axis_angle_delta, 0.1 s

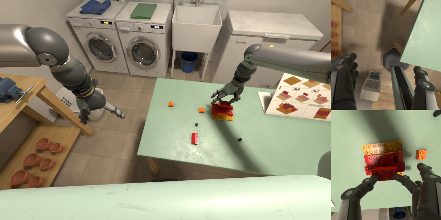R 591 -384 909, 0 1 -100, 20 98 1, 35, tips 0 -28 145, 23 77 145, 0 25 146, -23 77 145. L 422 242 1059, 0 0 -100, 0 -100 0, 126, tips 0 76 145, 23 -74 147, 0 -74 147, -23 -74 147. Base. Camera 128 -3 1528, 56 -2 -83, -4 -100 0

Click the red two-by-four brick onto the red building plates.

right position: 0.0 0.0 -0.5; rotation: -0.02 -0.23 0.97 1.5; gripper: 2.1; thumb: 0.0 0.9 -0.2; index: 0.0 0.0 0.0; middle: 0.0 -1.4 -0.4; ring: 0.0 0.0 0.0
left position: 0.0 0.0 0.0
base: 0.0 0.0 0.0
